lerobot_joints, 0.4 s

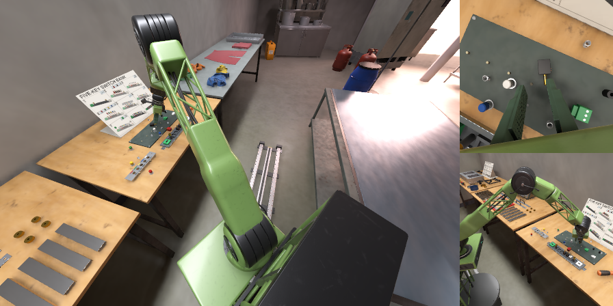R joints 10 48 87 35 45 -104, 987 -69 47, 15 38 -91, 93 -36 0, 32. Torso joints 556. Base. Camera -1 141 676, 50 -46 -74, -68 -74 0
{"j1.pos": 10.3, "j2.pos": 48.4, "j3.pos": 86.7, "j4.pos": 34.8, "j5.pos": 45.3, "j6.pos": -104.1, "grip.pos": 31, "t1.pos": 555.7, "forward.pos": 0.0, "left.pos": 0.0, "turn_left.pos": 0.0}

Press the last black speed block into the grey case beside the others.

{"j1.pos": 11.9, "j2.pos": 49.7, "j3.pos": 89.5, "j4.pos": 60.2, "j5.pos": 43.5, "j6.pos": -116.4, "grip.pos": 31, "t1.pos": 555.8, "forward.pos": 0.0, "left.pos": 0.0, "turn_left.pos": 0.0}
